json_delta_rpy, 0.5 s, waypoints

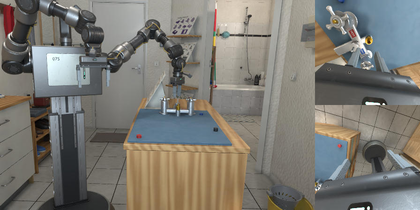R 453 62 1144, 0 0 -100, 0 -100 0, 110. L 142 672 1012, 0 -1 -100, 45 -89 1, 42. Base. Camera 1547 -173 1292, -87 44 -21, 44 90 3

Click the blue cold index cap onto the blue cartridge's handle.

{"right": {"position": {"x": -0.3, "y": -0.6, "z": 0.2}}, "left": {"position": {"x": 124.4, "y": 154.4, "z": -17.6}, "rotation": {"roll": -1.1, "pitch": 3.3, "yaw": 21.2}}, "base": {"forward": 0.1, "left": 0.0, "turn_left": 0.0}}
